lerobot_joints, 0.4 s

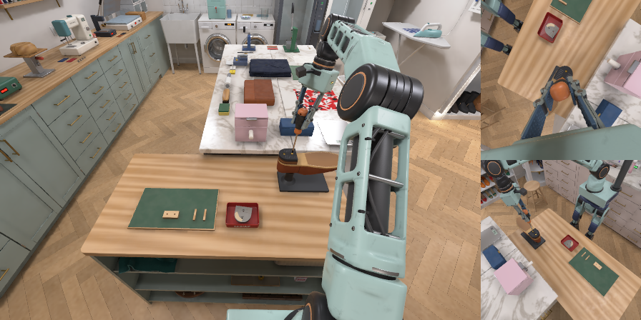R joints 17 52 19 41 -5 95 -138, 642 -68 345, -11 18 -98, 72 69 5, 32. Torso joints 445. Base. Camera 2 137 765, 72 1 -69, 2 -100 0
{"j1.pos": 17.4, "j2.pos": 51.9, "j3.pos": 19.1, "j4.pos": 41.5, "j5.pos": -5.0, "j6.pos": 95.3, "j7.pos": -138.4, "grip.pos": 23, "t1.pos": 444.5, "forward.pos": 0.0, "left.pos": 0.0, "turn_left.pos": 0.0}

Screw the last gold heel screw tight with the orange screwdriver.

{"j1.pos": 17.7, "j2.pos": 51.9, "j3.pos": 19.0, "j4.pos": 43.0, "j5.pos": -4.9, "j6.pos": 93.7, "j7.pos": -138.4, "grip.pos": 0, "t1.pos": 444.6, "forward.pos": 0.0, "left.pos": 0.2, "turn_left.pos": 0.0}
